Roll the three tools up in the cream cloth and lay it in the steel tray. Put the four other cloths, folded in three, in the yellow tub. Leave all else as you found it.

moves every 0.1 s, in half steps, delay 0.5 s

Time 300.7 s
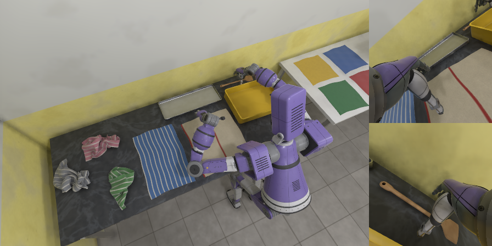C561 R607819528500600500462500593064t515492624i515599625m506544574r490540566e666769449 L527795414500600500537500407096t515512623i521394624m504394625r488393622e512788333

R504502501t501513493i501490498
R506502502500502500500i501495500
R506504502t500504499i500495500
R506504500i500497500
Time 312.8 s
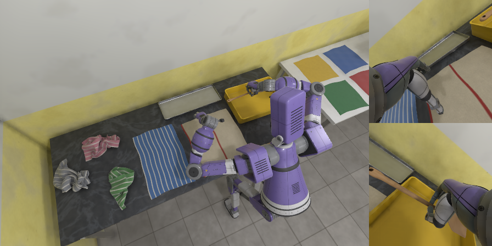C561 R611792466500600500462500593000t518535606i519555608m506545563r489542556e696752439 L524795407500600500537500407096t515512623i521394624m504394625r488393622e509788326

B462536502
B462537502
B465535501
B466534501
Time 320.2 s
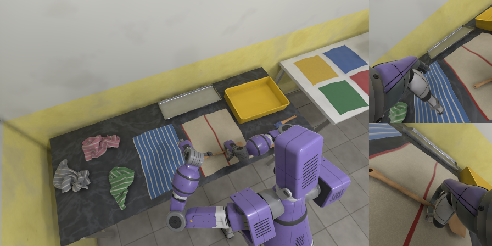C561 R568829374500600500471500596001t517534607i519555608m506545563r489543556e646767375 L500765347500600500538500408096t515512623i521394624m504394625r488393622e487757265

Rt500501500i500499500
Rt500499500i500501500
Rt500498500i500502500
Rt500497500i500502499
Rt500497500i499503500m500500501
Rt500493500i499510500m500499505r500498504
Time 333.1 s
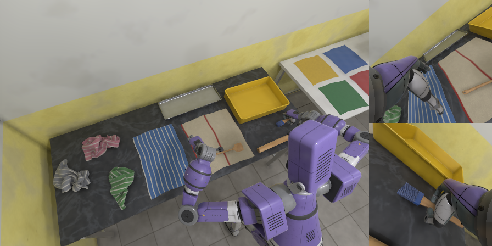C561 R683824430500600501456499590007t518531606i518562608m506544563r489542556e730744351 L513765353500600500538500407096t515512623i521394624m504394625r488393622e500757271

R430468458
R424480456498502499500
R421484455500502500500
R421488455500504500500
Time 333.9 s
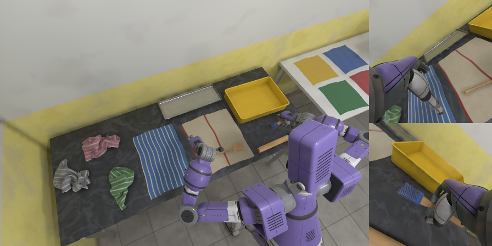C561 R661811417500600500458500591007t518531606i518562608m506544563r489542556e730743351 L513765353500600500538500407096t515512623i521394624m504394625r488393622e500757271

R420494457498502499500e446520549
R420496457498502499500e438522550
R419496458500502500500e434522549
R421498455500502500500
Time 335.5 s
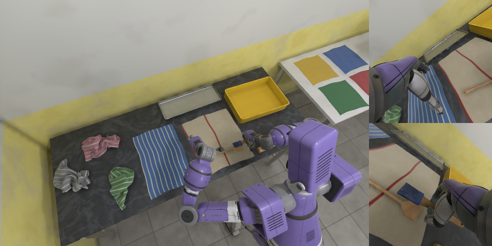C561 R593809380500600500466501594007t518531606i518562608m506544563r489542556e673762382 L513765353500600500538500407096t515512623i521394624m504394625r488393622e500757271

R423518455500502500500
R426524459499502502500
R429530462
R443542469t500503498i502492496m500501499r500501499e446534461
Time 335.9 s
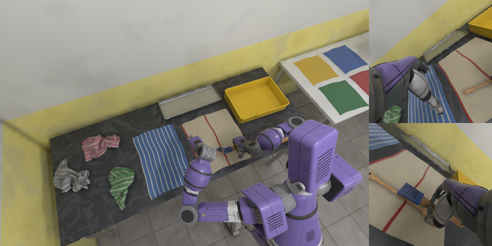C561 R576811370500600500467500594007t518531606i518562608m506544563r489542556e650757382 L513765353500600500538500407096t515512623i521394624m504394625r488393622e500757271

R461550480e469554463
R477546487e488558468
R486534493e493538478
R492516497e495514490
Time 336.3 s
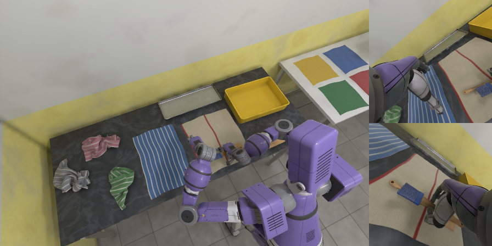C561 R560816361500600499468501595007t518531606i518562608m506544563r489542556e633759376 L513765353500600500538500407096t515512623i521394624m504394625r488393622e500757271

hold
hold
hold
hold
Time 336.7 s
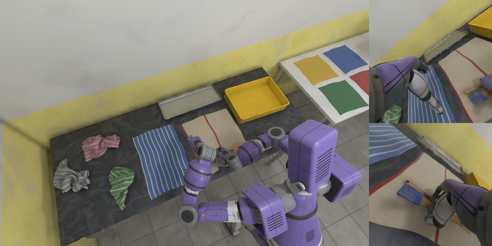C561 R553825358500600499468501595008t518531606i519562608m506545562r489543555e628769369 L513765353500600500538500407096t515512623i521394624m504394625r488393622e500757271

R500504500500502500500
R500510500
R500512500
R501512503502500501500
R501510503e502512494
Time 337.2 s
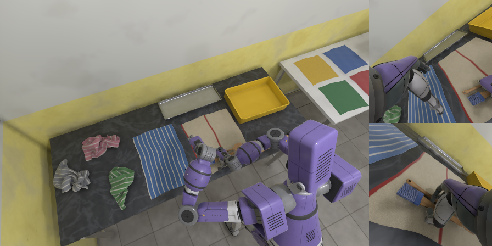C561 R553826358500600499468500595008t518531606i519562608m506545562r489543555e628769369 L513765353500600500538500407096t515512623i521394624m504394625r488393622e500757271

R499510502e503516492
R500506500e502512494
R501500498e499498502
hold
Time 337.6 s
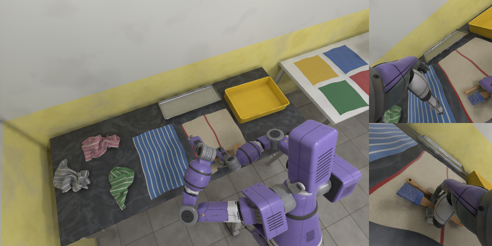C561 R553828358500600500469500595008t518531606i519562608m506545562r489543555e628770368 L513765353500600500538500407096t515512623i521394624m504394625r488393622e500757271

hold
hold
hold
R499500502
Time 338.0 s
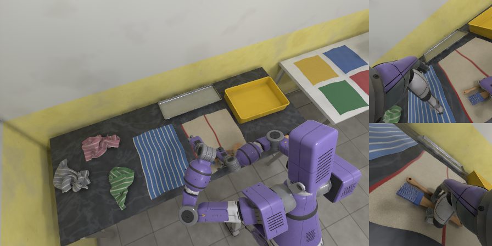C561 R553829358499600501469499595008t518531607i519561607m506545562r489543555e628772368 L514765353500600500538500407096t515512623i521394624m504394625r488393622e500757271

Rt500503499i500495498
Rt500501500i500498500
Rt500499500i500501500
Rt500499499
Rt500498500i500502499
Rt500497500i500502499
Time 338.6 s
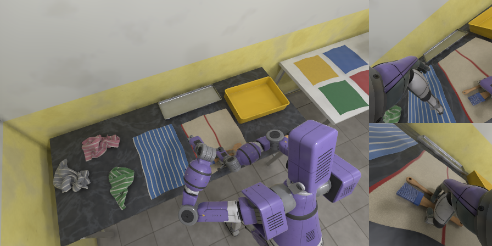C561 R553829358500600500469500595008t518530607i519561607m506545562r489543555e628772368 L513765353500600500538500407096t515512623i521394624m504394625r488393622e500758271

Rt499494500i499507500m500499502r500499502
Rm500498507r500498506
Rt499497499m500499508r501497506
Ri499502500m500499507r501498506
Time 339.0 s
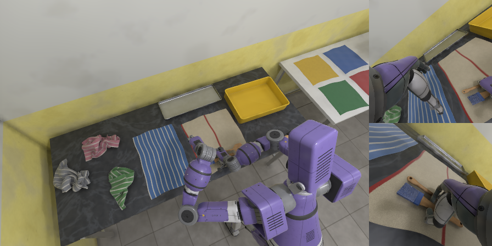C561 R553829358500600500469500595010t518529607i518563608m506545562r489543555e628772368 L513765353500600500538500407096t515512623i521394624m504394625r488393622e500758271

Rm500500505r500499505
hold
hold
R502482501499500497500m500500501r500500501
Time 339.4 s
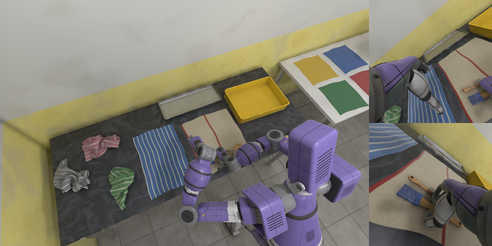C561 R553829358500600500469500595018t517523607i518569607m506543567r490542559e628771368 L513765353500600500538500407096t515512623i521394624m504394625r488393622e500758271

R508462503497500497500
R516446510494500498500
R530444517492500497500e525452537
R554452528491498497500e548452545
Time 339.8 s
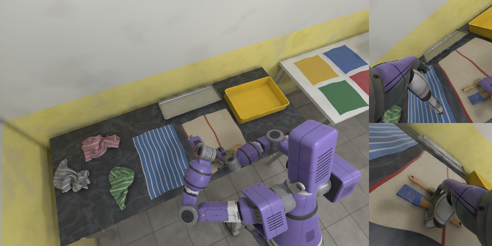C561 R553829358500600500469500595019t517523606i517570607m506543573r490540565e628771368 L513765353500600500538500407096t515512623i521394624m504394625r488393622e500758271

R575468535491498497500
R583480540491498497500
R583484540492498497500
R585488541493498495500
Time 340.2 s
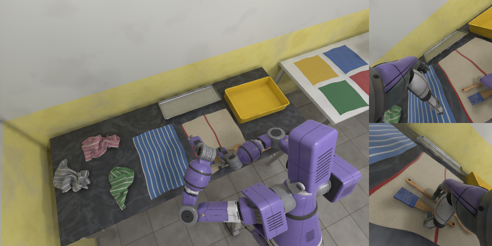C561 R555821360501600497469503595019t517523606i517571607m506543574r490540566e631765373 L513765353500600500538500407096t515512623i521394624m504394625r488393622e500758271

R588492540493498495500
R588494540494498498500
R586494539494498498500
R587496542495496496500
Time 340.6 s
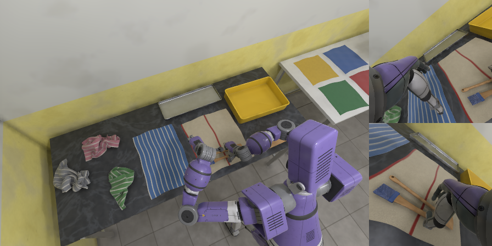C561 R571814367503600491467509594019t517523606i517571607m506543574r490540566e648760381 L514765353500600500538500407096t515512623i521394624m504394625r488393622e500757271

R586498539493496495500
R590500534
R589500532496500499500e601494472
R591502526496498499500e598494465
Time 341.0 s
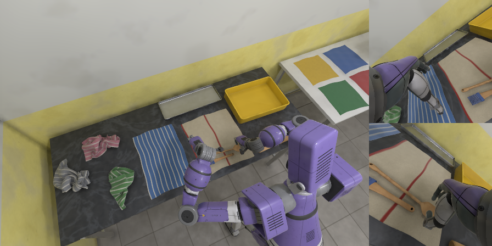C561 R590812375505599487466514593019t517523606i517571607m506543574r490540566e670756384 L513765353500600500538500407096t515512623i521394624m504394625r488393622e500757271

R593502520494498498500
R596502517
R595504513497500497500
R595508506497498497500
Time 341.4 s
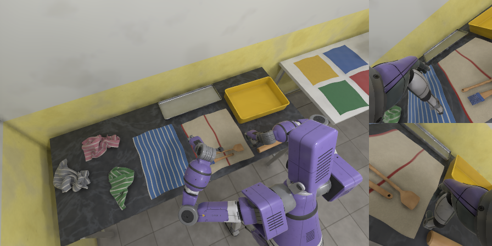C561 R609812382507598484465518592019t517523606i517571607m506543574r490540566e692753380 L513765353500600500538500407096t515512623i521394624m504394625r488393622e500757271

R592508505496498499500
R583508504496500499500
R573508503496500499500
R557506501
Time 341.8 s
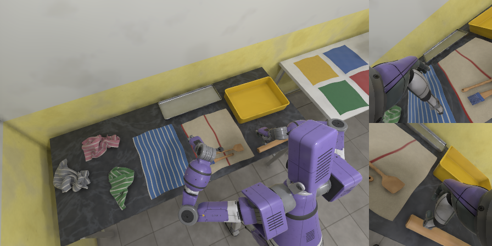C561 R629812386508598481464521591019t517523606i517571607m506543574r490540566e712749370 L513765353500600500538500407096t515512623i521394624m504394625r488393622e500757271

R540504501
R519502500
R506502500
hold
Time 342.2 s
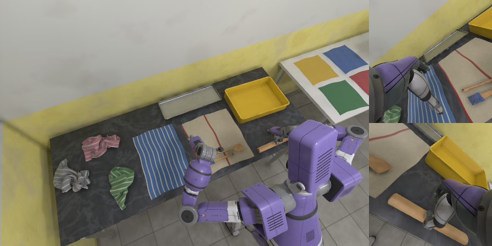C561 R648814387509597479463523590019t517523606i517571607m506543574r490540566e726745357 L514765353500600500538500407096t515512623i521394624m504394625r488393622e500758271

hold
hold
Rt501499504i500504506m500500505r500500501
Rt501490513i500514515m499503520r500498513
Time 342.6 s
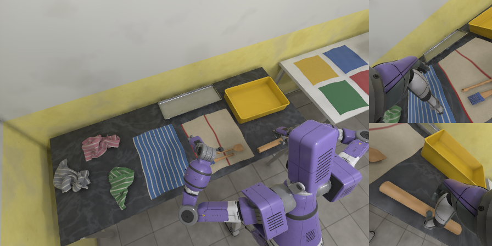C561 R655814387509597478463524590019t517523606i517571607m506543574r490540566e730743352 L513765353500600500538500407096t515512623i521394624m504394625r488393622e500757271

Rt502477517i501527516m498524542r499511539
Rt498469511i503528508m498555543r497547553
Rt498476503i505517501m499552527r498564539
Rt498489500m500537508r499547515
Rt499496499i502503500m500516500r500524499
Rr500510498
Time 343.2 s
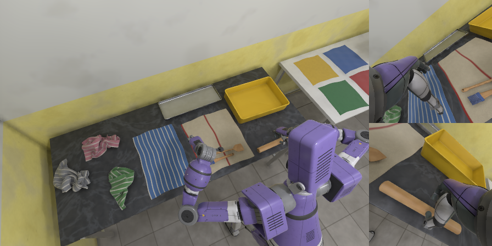C561 R655814387509597478463524590031t518517616i516582620m506544589r490538575e730743352 L513765353500600500538500407096t515512623i521394624m504394625r488393622e500758271

hold
hold
hold
Rr500501500
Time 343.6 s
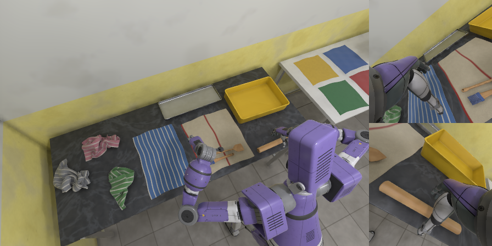C561 R655814387509597478463524590096t516489623i521605624m504601626r488598624e730743352 L513765353500600500538500407096t515512623i521394624m504394625r488393622e500758271

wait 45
R500502500t500506501i500498500m500498500r500498500
R500506500t500513501i500493501m500492500r500492500
R500510500502500501500t500517501i500488501m500487500r500488500
R501514498504498501500t500515501i500486501m500488501r500489500
R501516498506498502500t500507500i500487500m500488500r500489500
R501516498506500502500t500501500i500495500m500494500
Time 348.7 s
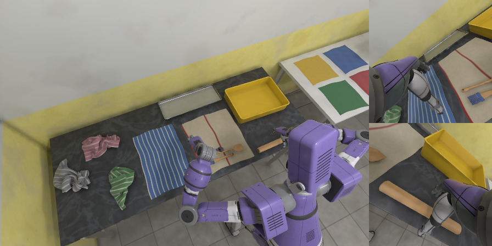C561 R655814387509597478463524590096t515488623i521606624m504606625r487607622e729743352 L513765353500600500538500407096t515512623i521394624m504394625r488393622e500757271

R500516500506500502500t500510500i500497501m500498500r500493500
R500516500t499502500i500498500m500498500r500499500
R501516498503500503500t500505500i500496500r500496500
R501516498505500504500t501515498i500489499m500493499
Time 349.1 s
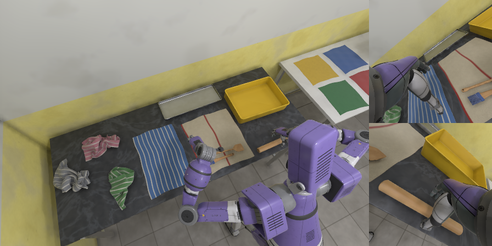C561 R655817387509598480462522590070t515507624i521591626m504592626r487594622e730744352 L513765353500600500538500407096t515512623i521394624m504394625r488393622e500758271

R501516498506500502500t500498500i500498500m500497500
R500512500504500501500
R500510500i500504500
R500508500502500501500
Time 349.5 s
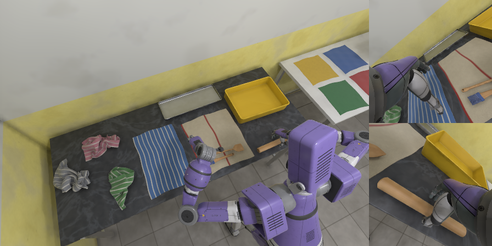C561 R655820387508598483462519591059t515512624i521585626m504587625r488587622e730745352 L513765353500600500538500407096t515512623i521394624m504394625r488393622e500757271

Rt500499500
hold
hold
Rt500505500i500495500m500495500r500495500
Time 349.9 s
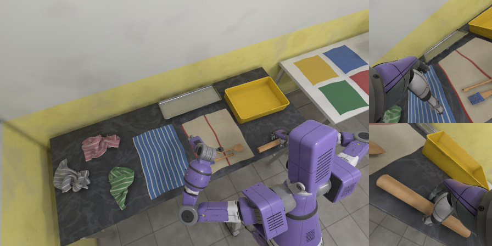C561 R655823387506599486462515591055t515512624i521582626m504583625r488584622e730746351 L513765353500600500538500407096t515512623i521394624m504394625r488393622e500757271

hold
Rt500505500i500495500m500495500r500495500
Rt500504500i500495500m500495500r500495500
Rt500504500i500495500m500495500r500495500
Rt500504500i500495500m500495500r500495500
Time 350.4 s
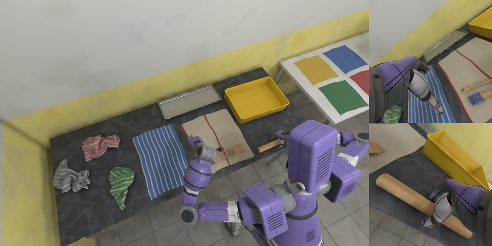C561 R655824387506599487462514591057t515510624i521583625m504583625r488584622e730746351 L513765353500600500538500407096t515512623i521394624m504394625r488393622e500757271

Rt500504500i500495500m500495500r500494500
Rt500504500i500495500m500495500r500494500
Rt500504500i500495500m500495500r500494500
Rt500501500i500499500m499500500r500494500
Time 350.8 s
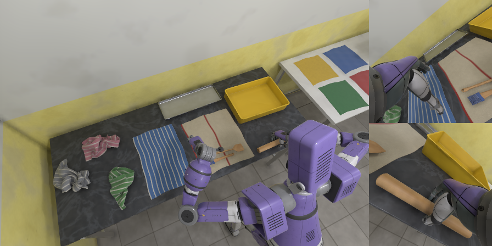C561 R655824387506599487462515591044t515516624i521576625m504576625r488577622e730746351 L513765353500600500538500407096t515512623i521394624m504394625r488393622e500758271

Rt501513497i500494498m500497498r500497499
Rt502527492i499487496m500494497r500496499
Rt503536487i499481494m501490497r500494498
Rt503534488
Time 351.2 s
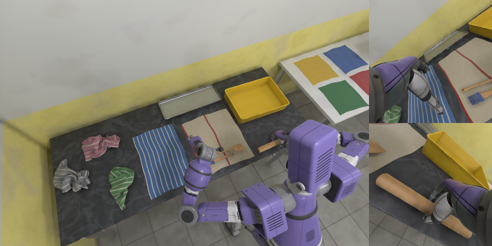C561 R655824387506599487462514591035t515520625i521570626m504570626r488570622e730746351 L513765353500600500538500407096t515512623i521394624m504394625r488393622e500757271

Rt503534488i499480494m500489497r501493498
hold
hold
hold
